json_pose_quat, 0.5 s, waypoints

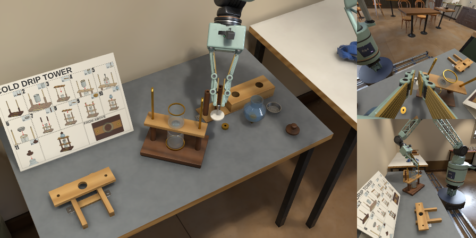R 725 -75 232, -31 63 -72, 90 43 -1, 11. Base. Camera 300 893 1275, 35 -58 -74, -84 -54 3
{"arm": {"position": [0.725, -0.075, 0.232], "rotation": [0.320, -0.494, -0.784, -0.198], "gripper": 0.011}, "base": [0.000, 0.000, 0.000]}

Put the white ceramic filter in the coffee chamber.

{"arm": {"position": [0.803, -0.035, 0.304], "rotation": [0.324, -0.493, -0.781, -0.206], "gripper": 0.000}}
